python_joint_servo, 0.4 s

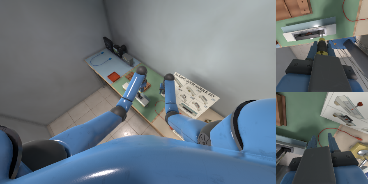R joints 10 18 80 0 -99 9, 541 -300 893, 0 0 -100, -33 -94 0, 40. L joints -32 33 76 0 -109 -38, 537 -76 999, 0 -1 -100, -94 -33 0, 33. Torso joints 774. Base. Camera 98 -7 1684, 51 -5 -86, -10 -100 0
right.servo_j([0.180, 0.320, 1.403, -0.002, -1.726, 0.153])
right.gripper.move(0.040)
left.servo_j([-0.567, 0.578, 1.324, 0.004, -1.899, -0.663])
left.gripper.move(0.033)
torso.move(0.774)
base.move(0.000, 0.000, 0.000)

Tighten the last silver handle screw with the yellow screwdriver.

right.servo_j([0.180, 0.321, 1.402, -0.002, -1.726, 0.153])
left.servo_j([-0.573, 0.582, 1.318, 0.001, -1.904, 0.223])
left.gripper.move(0.023)
